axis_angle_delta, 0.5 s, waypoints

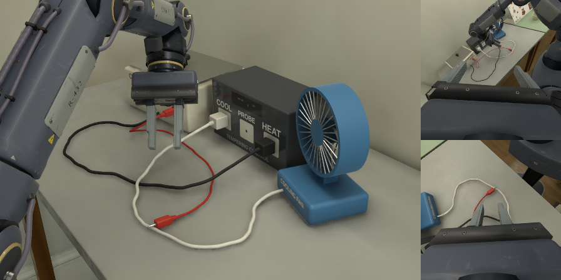R 473 -132 938, -54 -36 -76, -54 84 0, 32. L 288 233 1211, 51 -73 -46, -86 -38 -34, 110. Camera -118 -667 1347, 71 53 -46, 58 -82 -4

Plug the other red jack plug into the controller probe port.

right position: -3.7 -3.9 -1.8; rotation: 0.00 -0.01 -1.00 43.8
left position: 0.0 0.0 0.0; rotation: 0.83 -0.54 0.14 0.1
